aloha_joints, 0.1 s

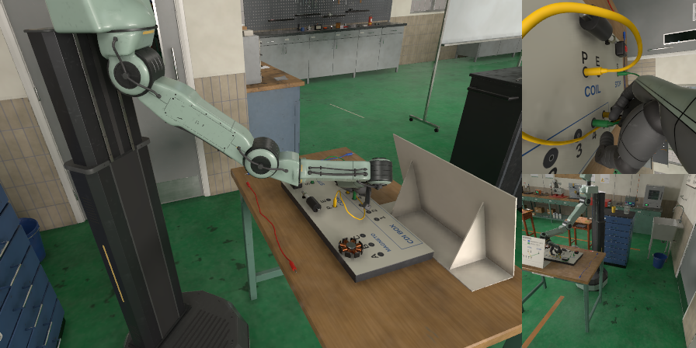R joints -21 46 43 53 -98 -155, 615 402 57, 19 65 -74, -96 28 0, 12, tips 22 34 129, 23 78 131, 8 53 92, -13 48 79. Torso joints 680. Base. Camera 759 -649 700, -40 78 -48, 90 43 -5
[-0.364, 0.798, 0.743, 0.926, -1.713, -2.699, 0.11, 0.022, 0.034, 0.129, 0.023, 0.078, 0.131, 0.008, 0.053, 0.092, -0.013, 0.048, 0.079, 0.680, 0.000, 0.000, 0.000]

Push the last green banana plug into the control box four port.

[-0.353, 0.762, 0.841, 0.934, -1.758, -2.656, 0.10, 0.023, 0.035, 0.129, 0.023, 0.078, 0.131, 0.007, 0.053, 0.093, -0.014, 0.048, 0.080, 0.680, 0.000, 0.000, 0.001]
